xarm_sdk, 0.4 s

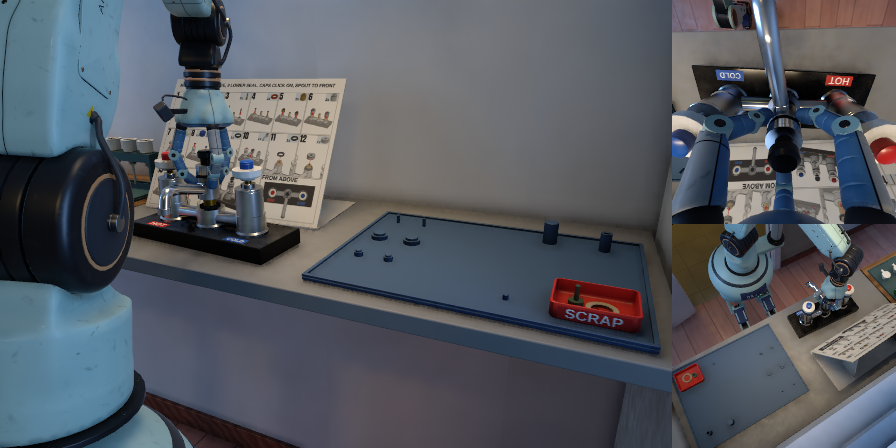R 358 191 113, -8 0 -100, 48 88 -4, 30, tips 0 -23 146, 20 12 146, -21 12 145. Base. Camera -257 -404 308, 83 46 -32, 48 -88 -2
arm.set_servo_cartesian([358.0, 190.9, 112.6, -177.7, -4.2, 151.4])
arm.set_gripper_position(182)
arm.move_thumb(0.0, -22.8, 145.6)
arm.move_index(19.6, 11.9, 145.7)
arm.move_middle(-20.5, 12.1, 145.4)
base.move(0.0, 0.0, 0.0)

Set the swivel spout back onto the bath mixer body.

arm.set_servo_cartesian([357.7, 191.2, 98.5, -177.7, -4.3, 151.4])
arm.set_gripper_position(94)
arm.move_thumb(0.0, 1.6, 132.0)
arm.move_index(-10.7, -4.7, 125.7)
arm.move_middle(8.2, -7.2, 126.3)
base.move(-0.1, 0.0, 0.0)
